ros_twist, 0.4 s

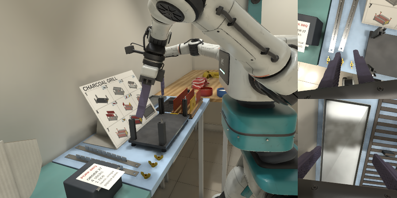R 503 -583 925, 0 0 -100, -96 27 0, 125. L 426 95 1043, 31 2 -95, 8 -100 0, 30. Base. Camera 260 720 1279, 20 -94 -29, -98 -19 -8

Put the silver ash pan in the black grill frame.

right_twist: {linear: {x: 0.044, y: 0.029, z: -0.061}, angular: {x: -0.03, y: -0.10, z: 0.00}}
right_gripper: {position: 0.125}
left_twist: {linear: {x: 0.000, y: 0.000, z: 0.000}, angular: {x: 0.00, y: 0.00, z: 0.00}}
left_gripper: {position: 0.030}
cmd_vel: {linear: {x: 0.000, y: 0.000}, angular: {z: 0.000}}
